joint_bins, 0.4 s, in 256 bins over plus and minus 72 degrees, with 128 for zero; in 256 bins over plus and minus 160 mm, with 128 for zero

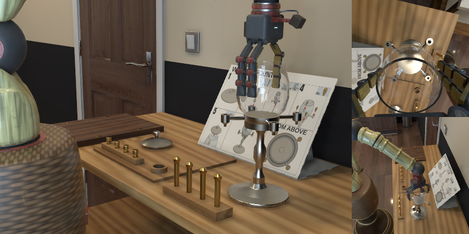R joints 0 14 24 88 0 54 -127, 618 4 261, 1 0 -100, -80 -60 -1, 132. Torso joints 266. Camera 158 -968 446, 24 94 -23, 97 -25 0

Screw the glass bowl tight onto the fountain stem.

128 128 128 128 127 128 64 220 128
